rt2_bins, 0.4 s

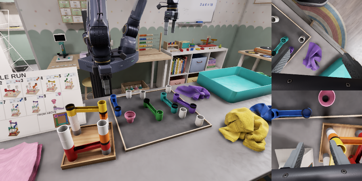R 371 -455 987, 0 0 -100, 83 -56 0, 53. L 431 99 1178, 0 0 -100, 0 100 0, 110. Base. Camera 794 -842 1298, -48 72 -50, 83 56 1

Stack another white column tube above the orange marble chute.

0 135 200 101 128 127 166 133 128 128 128 128 128 128 0 128 128 128
